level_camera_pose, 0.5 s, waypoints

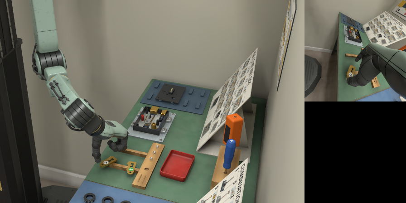R -114 845 1058, -3 100 6, 74 -1 68, 46, tips 19 12 149, 19 100 150, 8 53 89, -13 48 80. Base. Camera 899, 2 52 86, 100 -4 0
R472711515497600506574499568046t500500500i500500500m500500500r500500500 B500500500

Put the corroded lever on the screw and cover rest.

R493708555496600505547497588046
